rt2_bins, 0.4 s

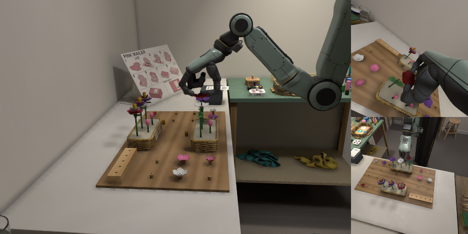R 450 293 973, 2 2 -100, 80 60 2, 25, tips 22 25 129, 22 85 131, 8 53 82, -13 49 74. Base. Camera -197 1060 1261, 67 -66 -34, -72 -70 -4

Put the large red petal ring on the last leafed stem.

0 121 139 110 128 128 128 206 128 128 128 128 128 128 128 128 128 128 128 128 128 128 128
